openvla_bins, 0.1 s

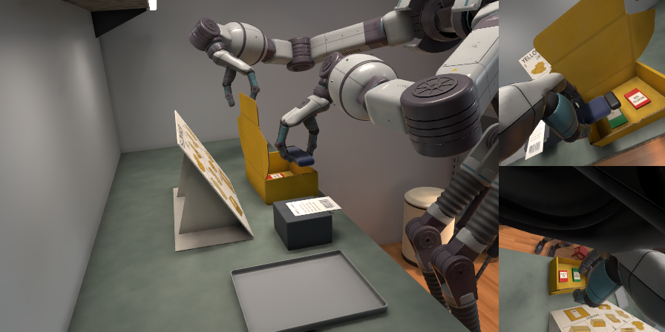R -31 -217 1332, 1 99 12, 95 3 -32, 39, tips 21 28 153, 30 88 155, 6 88 154. L 143 -38 1154, 7 94 33, 97 -15 21, 44, tips 22 -26 153, 30 -90 154, 5 -91 154. Base. Camera 489, -8 -94 -32

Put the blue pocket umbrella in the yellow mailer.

128 128 128 128 128 128 83 128 128 128 128 128 128 128 128 128 122 124 146 128 128 128 62 127 128 128 128 128 128 128 128 128 128 128 128
